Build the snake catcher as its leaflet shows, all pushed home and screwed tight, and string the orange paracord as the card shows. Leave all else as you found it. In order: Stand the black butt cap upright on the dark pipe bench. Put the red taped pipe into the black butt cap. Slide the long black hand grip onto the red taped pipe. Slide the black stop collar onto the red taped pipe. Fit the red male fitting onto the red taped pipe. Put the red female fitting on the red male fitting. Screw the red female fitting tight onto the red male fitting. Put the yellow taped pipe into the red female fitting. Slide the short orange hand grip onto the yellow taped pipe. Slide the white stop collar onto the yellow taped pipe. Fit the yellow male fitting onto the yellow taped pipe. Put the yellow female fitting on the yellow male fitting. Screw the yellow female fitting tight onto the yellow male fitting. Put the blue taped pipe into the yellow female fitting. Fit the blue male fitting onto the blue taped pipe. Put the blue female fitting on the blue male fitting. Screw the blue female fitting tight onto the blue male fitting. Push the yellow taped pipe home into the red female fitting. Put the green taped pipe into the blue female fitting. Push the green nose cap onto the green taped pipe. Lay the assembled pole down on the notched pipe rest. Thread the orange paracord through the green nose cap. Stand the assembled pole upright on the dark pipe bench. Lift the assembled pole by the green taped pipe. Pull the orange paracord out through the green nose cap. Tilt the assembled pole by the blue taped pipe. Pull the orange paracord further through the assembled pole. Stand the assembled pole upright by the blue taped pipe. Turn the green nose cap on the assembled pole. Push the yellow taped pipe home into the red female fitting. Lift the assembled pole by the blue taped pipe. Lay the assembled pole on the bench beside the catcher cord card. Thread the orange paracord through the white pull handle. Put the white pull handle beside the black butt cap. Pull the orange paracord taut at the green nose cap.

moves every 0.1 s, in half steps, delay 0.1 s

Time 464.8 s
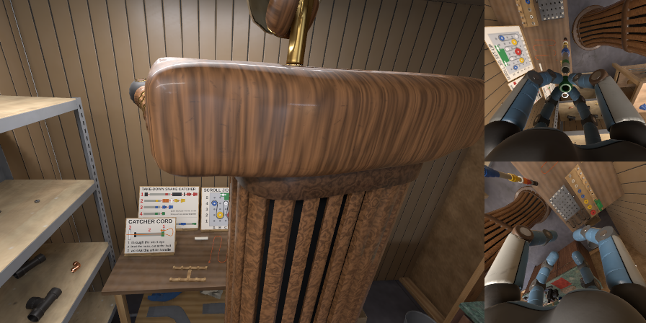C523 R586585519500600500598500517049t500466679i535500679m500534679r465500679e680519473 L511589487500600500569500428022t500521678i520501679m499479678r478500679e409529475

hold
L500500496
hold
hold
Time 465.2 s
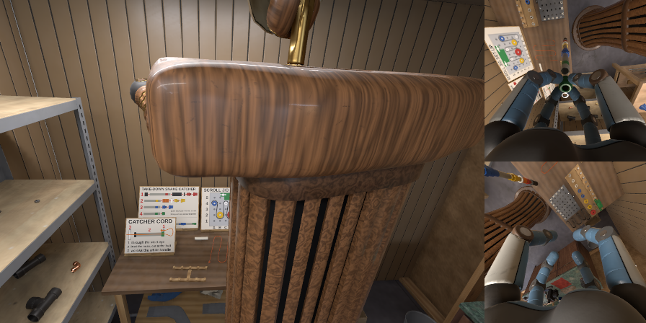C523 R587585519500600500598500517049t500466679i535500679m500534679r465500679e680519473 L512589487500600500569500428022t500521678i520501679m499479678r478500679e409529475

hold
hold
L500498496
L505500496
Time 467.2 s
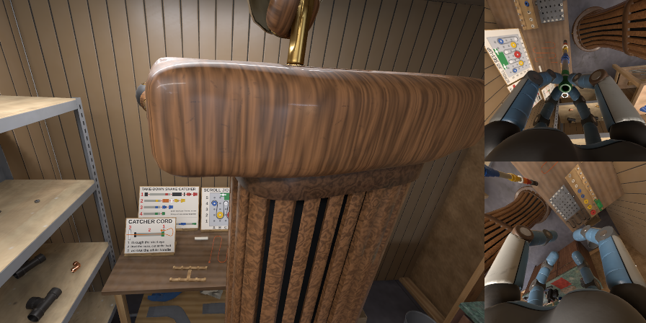C523 R587585519500600500598500517049t500466679i535500679m500534679r465500679e680519473 L516595487500600500569500428022t500521678i520500679m499479679r479500679e413532478

Lt499486492
L498500495t499486492
Lt499486492
Lt499486492i481500489r522501487
L496500495t499486492
Lt499486492
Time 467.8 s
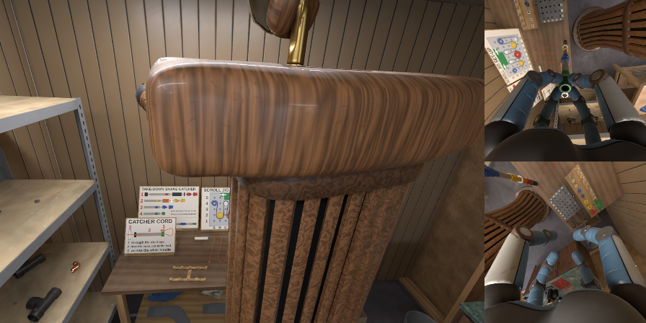C523 R587585519500600500598500517049t500466679i535500679m500534679r465500679e680519473 L516595487500600500569500428022t500521678i521500679m499479679r479500679e413532478

Lt499486492
Lt499486492
Lt499486492
Lt499482490i476500486m500525486r527501484
Lt499475484i465500476m500535476r537501474
Lt499474482i464500474m500537474r538501472
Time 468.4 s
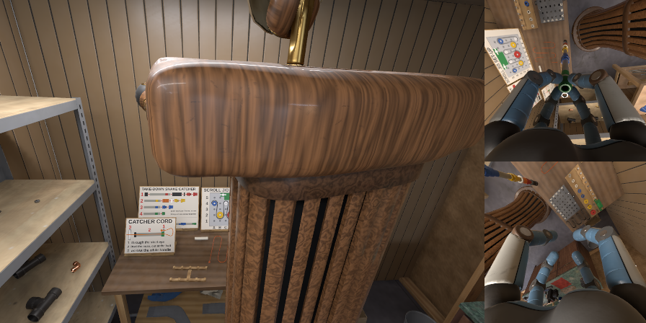C523 R587585519500600500598500517049t500466679i535500679m500534679r465500679e680519473 L516595487500600500569500428022t500521678i520500679m500479679r479500678e412533478

Lt499474482i463499474r538501472
L498500496t499474482
L498504496t499474483m498537474
L498508496t499475483e500500500
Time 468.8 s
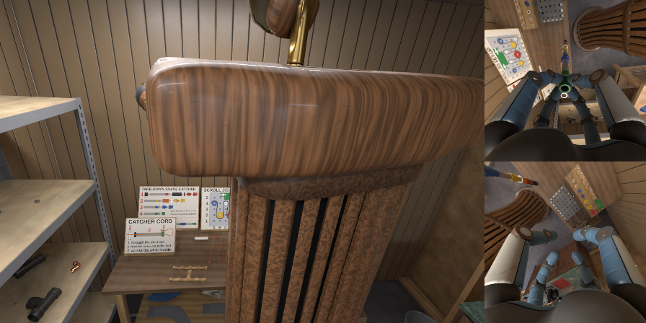C523 R587585519500600500598500517049t500466679i535500679m500534679r465500679e680519473 L516595487500600500569500428021t500520677i520500678m500479679r480499678e412533478

L498510495t499475483
L498510495t499475483
L498510496t499475484
L498510496t499475484
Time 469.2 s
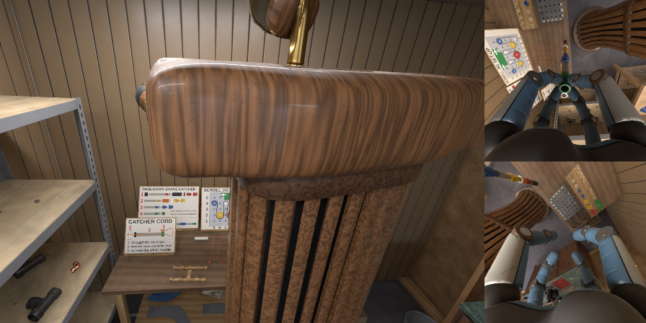C523 R587585519500600500598500517049t500466679i535500679m500534679r465500679e680520473 L516597487500600500569500428021t500520677i520500678m500479679r480499678e412533478

L498514496t499475484
L497518497t499475483
L497522497t499475483r537502473
L497524497t500475484i462500473m500538472r537501474
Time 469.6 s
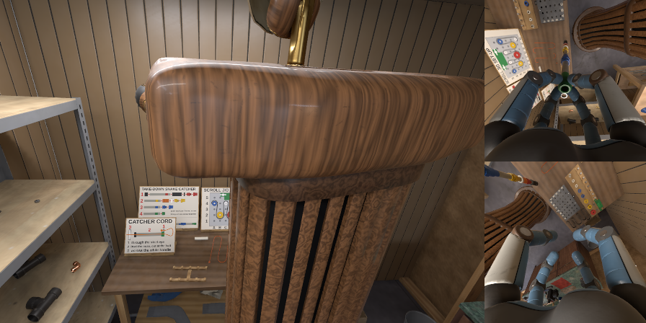C523 R587585519500600500598500517049t500466679i535500679m500534679r465500679e680520473 L516598487501600501569500428021t500520677i520500678m500479678r480499678e412534478

L496528495
L496532495
L497498497
hold
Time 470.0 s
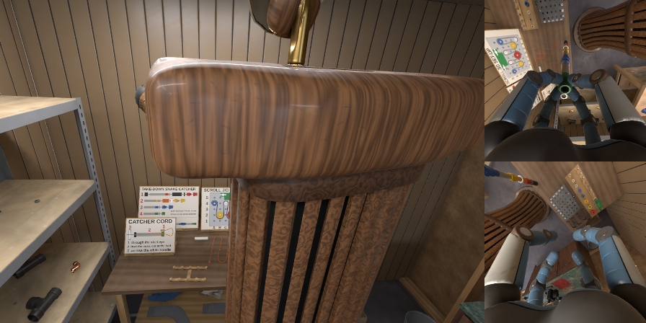C523 R587585519500600500598500517049t500466679i535500679m500534679r465500679e680520473 L516598487501600501569500428021t500520677i520500678m501479678r480499677e412534478

hold
hold
hold
hold
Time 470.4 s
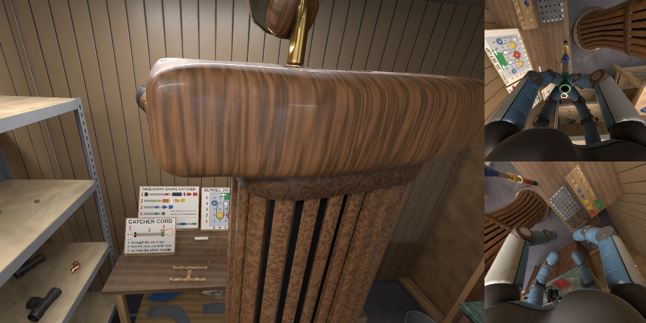C523 R587585520500600500598500517049t500466679i535500679m500534679r465500679e680520473 L516598487501600500569500428021t500520677i520501678m501479678r480499678e412534478

hold
hold
hold
hold
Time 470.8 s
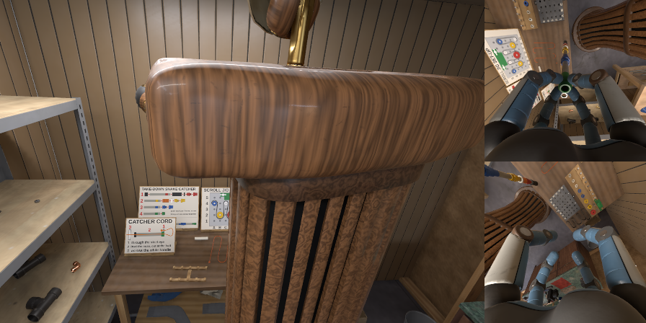C523 R587585519500600500598500517049t500466679i535500679m500534679r465500679e680520473 L516598487501600500569500428021t500520678i520501678m501480678r480499678e412534478

Rt500492503i511500504m500508503r488500504
Rt500471507i537500507m500530506r464500508
Rt500448506i584500495m500555505r419500497
Rt500441499i588500483m500564498r412500484
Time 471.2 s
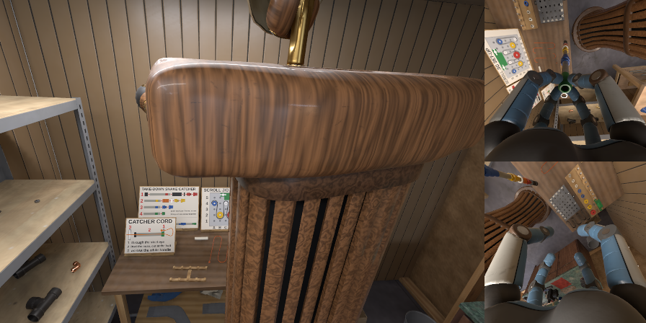C523 R587585519500600500598500517083t500448684i556500685m500551684r444500685e680520473 L516598487501600500569500428021t500520678i520501678m501480678r480499678e412534478

Rt500454494i572500473m500549494r433500478
Rt500474493i537500479r467500483
Rt500488496i518500487r484500489
Ri508500494r487500490
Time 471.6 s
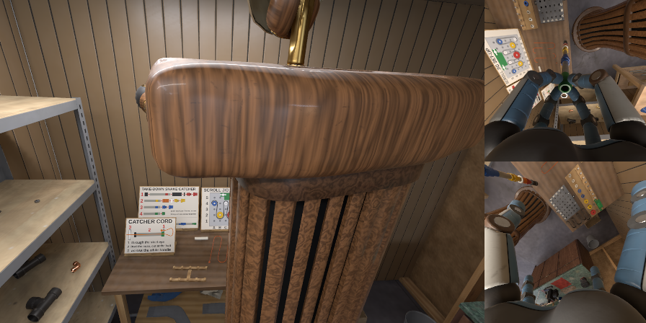C523 R587585519500600500598500517196t500393680i640500662m500608680r365500666e680520473 L516598487501600500569500428021t500520678i520501678m501480678r480499678e412534478

Rt500499500
R498500496t500504500m500499499 Lt500478487i467499478m499533479r532501479
R497506497500492500500t500513500m500493499 Lt500491495i485500492m500515492r514501492
R494514501500482500500t500513500m500489500 L498500495t500501500i500500501m500500501r500500501
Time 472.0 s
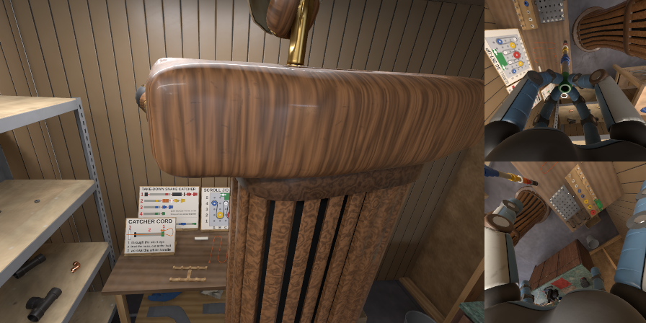C523 R587585519500600500598500518196t500392679i646500658m500608679r355500658e680520473 L516598487501600500569500428021t500520678i520500678m501479678r480499678e412534478

R489526505500470500500t500510500m500488500 Lt500501500i501500500m500499500r499500500
R487536510500460500500t500506500m500488500 L497500497t500501500i501500500m500498500r499500500
R486542513500452500500t500505500m500489500 Lt500501499i501500499m500498499r498500499
R483544512502448499500t500505500m500489500e493540527 Lt500504499i504500499m500496499r496500499
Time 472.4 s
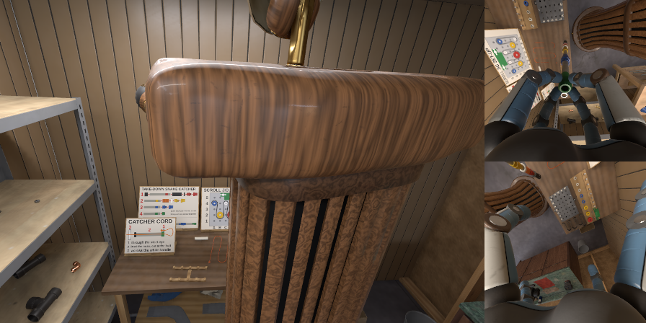C523 R585592522500600499590500543168t500406679i646500658m500593679r354500658e679526477 L516598487500600500569500428026t500523678i523501679m501477679r477499678e412534478

R483544510502448499500t500506500m500488500e490534526 L498498496t500512500i513499499m499488500r488500500
R484544509502448499500t500507500m500489500 L498496495t500515501i516499500m499485500r485501500
R485544511502448499500t500508500m500488500 L498482495t500511501i512499501m499489501r489501501
R485544511501448502500t500508500m500488500 L499466494
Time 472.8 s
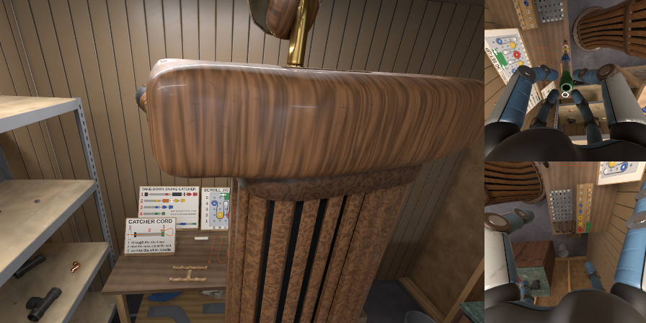C523 R582603525501600500565500576147t500414679i646500658m500580679r354500658e677534482 L516597487500600500569500428050t500535678i535500678m500466678r466500678e412534478

R485546511501448502500t500508500m500488500 L498454495
R485546511502448499500t500508500m500488500e486532524 L494448496498500496500
R483544512502448499500t500508500m500488500e485524524 L473456499499500483500
R483546512500448500500t500508500m500488500 L447470499498502466500
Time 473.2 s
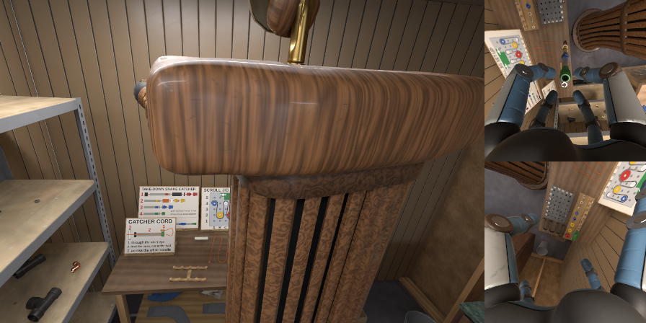C523 R579613529500600500529500596122t500424679i646500658m500566679r354500658e674543487 L515587487503600500569498428056t500538678i538500679m500463679r463500679e411529477

R478546510500450500500t500509500m500488500 L428486499496502456500
R478542510502450499500t500511500m500488500e488524516 L419492501496502451500
R480544509502448499500t500512500m500487498e488520516 L426504500498502451500
R484544509503448501500t500512500m500487493e486520517 L436508500498500451500e425636380
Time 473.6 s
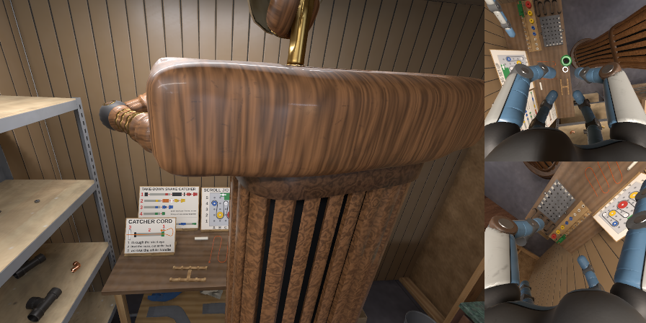C523 R575624532501600499489501599096t500436679i646500658m500552679r354500658e671549491 L501584488536593497563474427056t500538678i538500679m500463679r463500679e387548458

R489544509501448502500t500512500m500488490 L447518499498500451500e446622379
R491542509500450500500t500513500m500489487 L456526500497502453500e469626387
R488540508502452499500t500513495m500489490 L465538500498502455500e489618396
R485542507502452499500t500513490m500489494 L470550502498502455500e498604402
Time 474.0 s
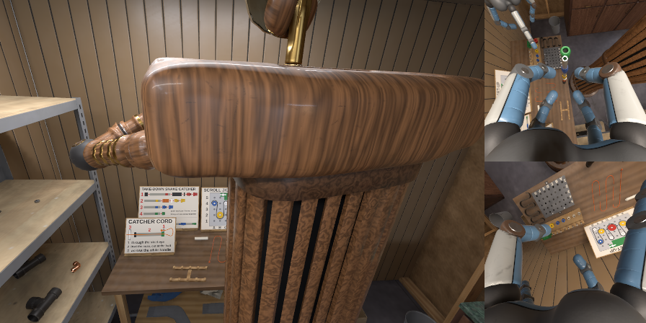C523 R572634535500600500451501587065t500451679i646500658m500536667r354500658e668552494 L491588489568574495548451427056t500538678i538500679m500463679r463500679e374577431

R482542508500452500500t500511487m500490498 L476556500498502455500e521612414
R481540506500452500500t500511488m500489499 L486558498498502455500e545626425
R481540506501450502500t500510493m500494499 L500560496498502455500e564626437
R483542506501450502500t500508497m500494499 L515562495497502453500e579622445
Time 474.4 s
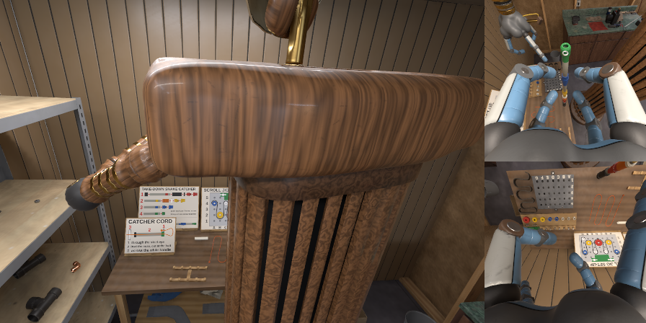C523 R568644537500600500422501562037t500467664i646500658m500524663r354500658e664556499 L487600489589545492526436428056t500538678i538500679m500463679r463500679e378603411

R483544506502450499500t500505500m500496500 L528560494497502453500
R484544507502448499500t500504500 L534556493498502455500
R484544507501448502500t500504500 L532548494498502461500
R483544506501448502500t500506500 L524534496499502472500
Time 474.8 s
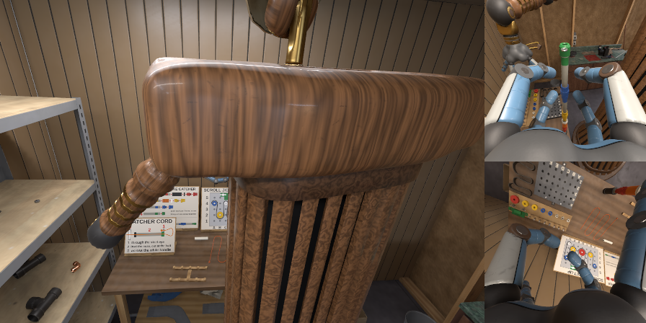C523 R564654539500600500404500526026t500474663i646500658m500519663r354500658e659559503 L494612488599511490501430429056t500538678i538500679m500463679r463500679e398630398

R482542508500448500500t500506500e471508524 L514520496498500486500
R482540508502452499500t500505500e469506525 L504508494500500496500
R482536504502458499500t500502498i499500500m500496497r501500501e476508520 L496502495500500500500
R485524500500468500500t500502500i500500499m500499500r500500499e482506514 L496500495
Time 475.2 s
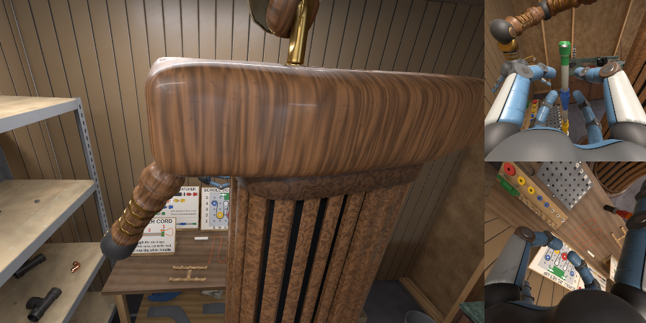C523 R561664542500600500401500488019t500481663i646500658m500519663r354500658e654561507 L497615488600500490493429429056t500538678i538500679m500463679r463500679e408638394

R491512500501482502500t500501500i501500499
R497504499m500502501r499500499
hold
R500498496502500499500m500501500
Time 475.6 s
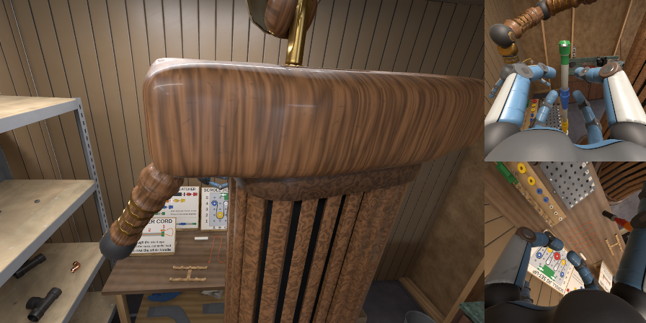C523 R559667542500600500403500476017t500482663i647500657m500518663r354500657e652562509 L496615488600500490493429430056t500538678i538500679m500463679r463500679e408638394

R500498496
R499498498500500500500
hold
hold
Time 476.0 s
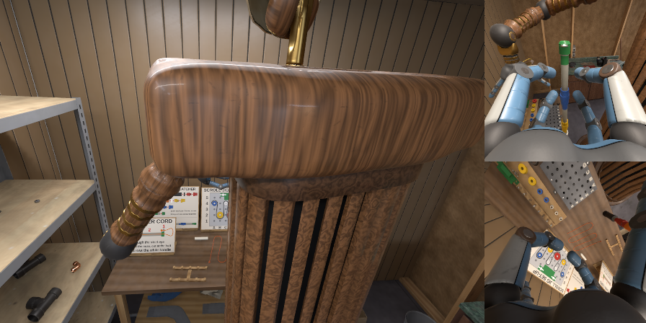C523 R559667542500600500403500476017t500482663i646500657m500518663r354500657e652562509 L496615488600500490493429430056t500538678i538500679m500463679r463500679e408638395

R498500496 L500500496
R500508496e495512504 L500508496e496504506
R500518496e495522504 L500518496e494516507
R498528496e495532504 L498528496e497528508
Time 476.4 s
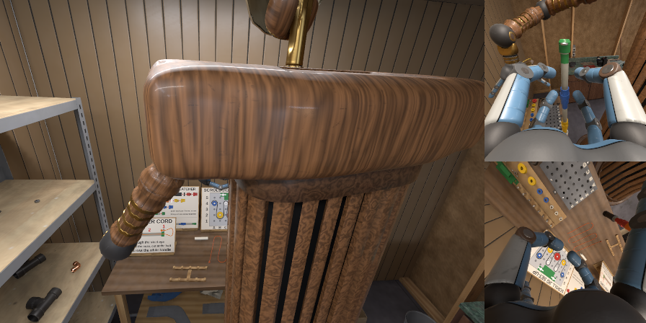C523 R559669542500600500403500476017t500482663i646500657m500518663r354500657e652564509 L497617488600500490493429430056t500538678i538500679m500463679r463500679e407639395

R498538496e495540504 L498538496e501536506
R499546498e495548502 L498548496e502540505
R499548498e495550502 L498550496e502542505
R498544496e495546502 L500546496e501542506
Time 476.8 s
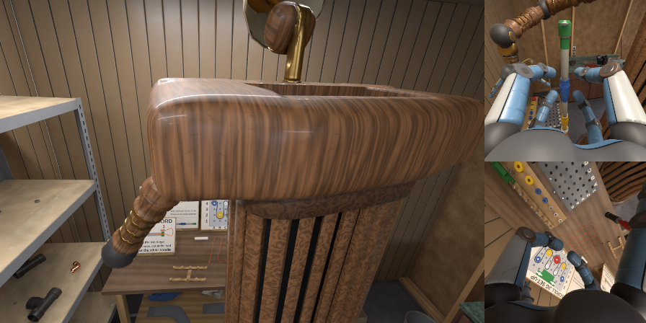C523 R559679543500600500403500476017t500482663i646500657m500518663r354500657e652574509 L496628488600500490493429430056t500538678i538500679m500463679r463500679e408649394

R499540494e495544504 L500540496e499540507
R500538496e495542504 L500538496e499538507
R498538496e495542502 L498538496e499538507
R498536496e495542504 L498538496e497538508
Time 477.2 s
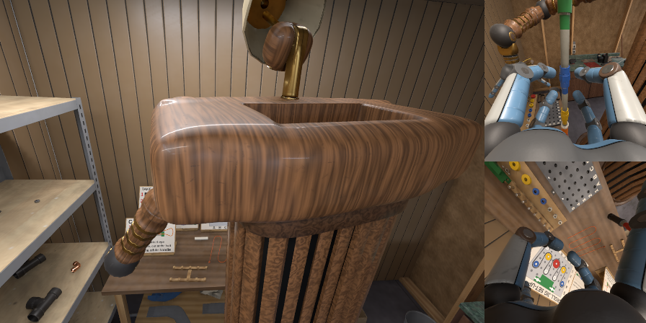C523 R559688542500600500403500476017t500482663i646500657m500518663r354500657e652581509 L497636488600500490493429430056t500538678i538500679m500463679r463500679e408656394

R498538496e495542504 L498538496e497540508
R499540498e495544504 L498540496e499540507
R499540498e495544502 L500540496e498540505
R500542496e495546502 L500542496e500540504
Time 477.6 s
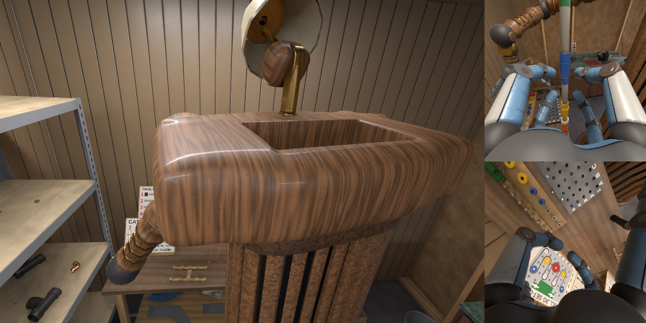C523 R559697542500600500403500476017t500482663i646500657m500518663r354500657e652590509 L496645488600500490493429430056t500538678i538500679m500463679r463500679e408665394

R500540496e495544502 L498542496e501540506
R498536496e495542504 L498538496e499538507
R499536498e495540504 L498538496e497538508
R499540498e495542504 L498540496e498540505
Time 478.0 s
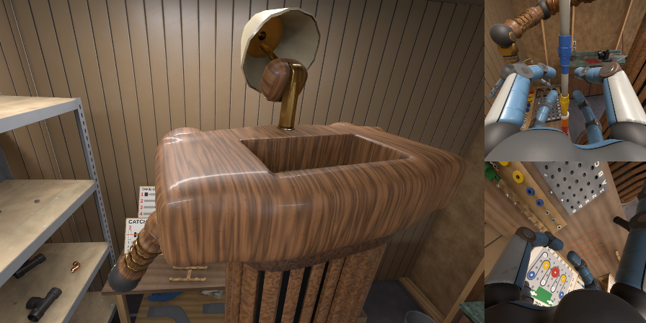C523 R559706542500600500403500476017t500482663i646500657m500518663r354500657e652600509 L497654488600500490493429430056t500538678i538500679m500463679r463500679e408674394

R498540496e495544502 L498540496e498540505
R498536496e496542502 L500536496e499538507
R501530497e497536503 L500530496e497536508
R501520497e497528503 L500522496e495530509
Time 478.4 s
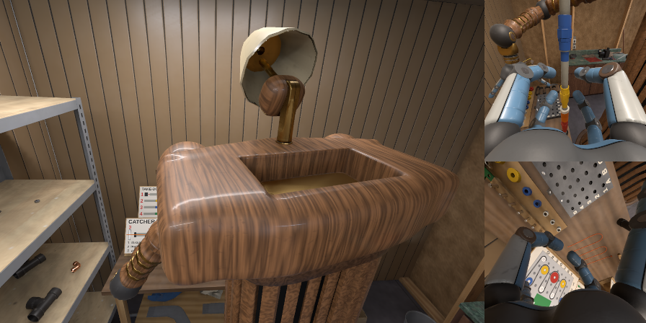C523 R559715542500600500403500476017t500482663i646500657m500518663r354500657e652609509 L496663488600500490493429430056t500538678i538500679m500463679r463500679e408683394

R498510496 L498512496e495514509
hold
hold
hold
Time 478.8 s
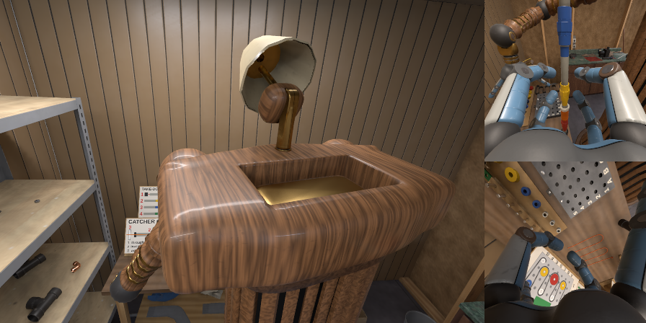C523 R559717542500600500403500476017t500482663i646500657m500518663r354500657e652612509 L496665488600500490493429430056t500538678i538500679m500463679r463500679e407687395

hold
L512500497t500498500i497500500m500503500r503500500
L524498496i495500499m500504499r504500499
L537498494t500489496i483500493m500517493r516500493
L548498494t500498500i498500500m500501500r501500500
